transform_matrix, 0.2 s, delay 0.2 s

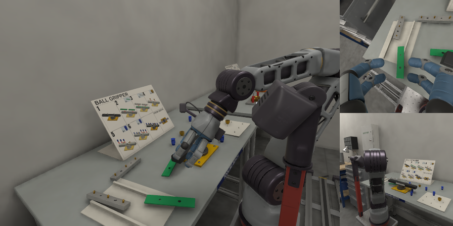R 506 240 147, 41 50 -77, 48 -83 -29, 46, tips 18 -31 131, 18 31 131, -18 31 130, -18 -31 131. Base. Camera 254 590 424, 59 -75 -30, -80 -60 -8
matrix: 0.776 0.483 0.405 0.506 0.254 -0.828 0.500 0.240 0.577 -0.285 -0.765 0.147; gripper: 0.046; thumb: 0.018 -0.031 0.131; index: 0.018 0.031 0.131; middle: -0.018 0.031 0.130; ring: -0.018 -0.031 0.131
base: 0.000 0.000 0.000

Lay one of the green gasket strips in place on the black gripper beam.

matrix: 0.776 0.483 0.405 0.506 0.254 -0.828 0.500 0.239 0.577 -0.286 -0.765 0.107; thumb: 0.018 -0.030 0.130; index: 0.018 0.031 0.130; middle: -0.018 0.032 0.130; ring: -0.018 -0.031 0.130
